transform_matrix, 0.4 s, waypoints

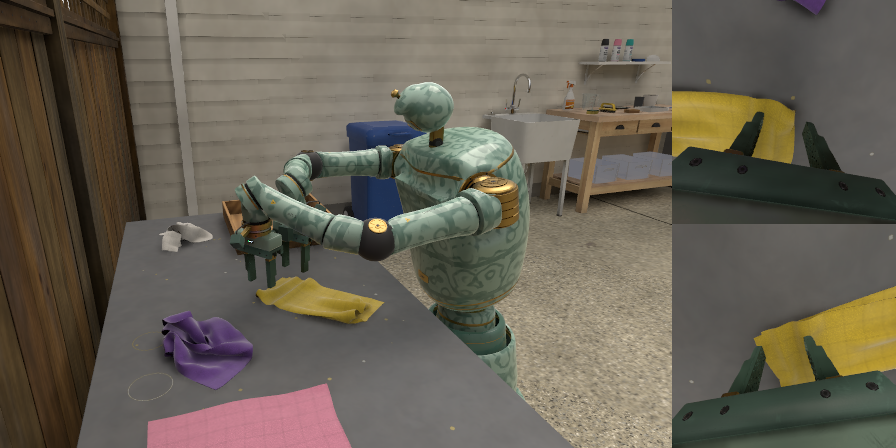R 556 23 55, 2 3 -100, -59 81 1, 53. L 655 85 58, -3 -2 -100, 58 -81 0, 53. Base. Camera 820 1122 563, -31 -89 -33, -95 32 0
right matrix: -0.807 -0.590 0.025 0.556 -0.589 0.808 0.028 0.023 -0.037 0.008 -0.999 0.055; gripper: 0.053
left matrix: 0.811 0.584 -0.025 0.655 0.584 -0.812 -0.021 0.085 -0.033 0.002 -0.999 0.058; gripper: 0.053
base: 0.000 0.000 0.000

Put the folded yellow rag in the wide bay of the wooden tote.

right matrix: -0.807 -0.590 0.023 0.521 -0.589 0.807 0.028 0.068 -0.035 0.009 -0.999 0.063; gripper: 0.064
left matrix: 0.811 0.585 -0.027 0.618 0.584 -0.811 -0.021 0.133 -0.034 0.001 -0.999 0.066; gripper: 0.063
